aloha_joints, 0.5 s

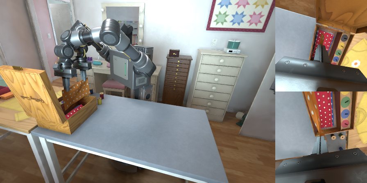R joints 131 -4 -104 92 -69 39 153, 454 38 258, 2 2 -100, 59 -81 0, 2. L joints 132 5 -127 82 -69 37 16, 592 139 258, 13 10 -99, 58 -81 -1, 2. Torso joints 658. Base. Camera 750 945 590, -59 -68 -42, -77 64 3
[2.308, 0.093, -2.216, 1.435, -1.199, 0.639, 0.285, 0.02, 2.291, -0.073, -1.822, 1.608, -1.203, 0.681, 2.672, 0.02, 0.658, 0.000, 0.000, 0.000]

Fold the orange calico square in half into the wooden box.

[2.275, 0.112, -2.222, 1.452, -1.177, 0.592, 0.284, 0.00, 2.252, -0.101, -1.832, 1.591, -1.193, 0.641, 2.691, 0.00, 0.658, 0.000, 0.000, 0.000]
